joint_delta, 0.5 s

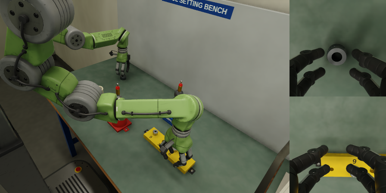R joints 51 -28 70 57 138 123 -3, 316 -481 104, 0 0 -100, 0 100 0, 28, tips 19 -22 147, 18 21 147, -18 22 146, -18 -21 147. L joints -2 32 15 40 147 104 -3, 619 178 51, 0 0 -100, 89 46 0, 43, tips 18 29 147, 18 -29 146, -18 -29 147, -18 29 146. Torso joints 807. Base. Camera -67 -663 712, 58 53 -62, 70 -71 5

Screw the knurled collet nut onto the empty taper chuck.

R500500500500500500500501t500499500i500500500m500500500r500500499 L499538441460537418538499t500500500i500499500m500500500r500501500 B500500500
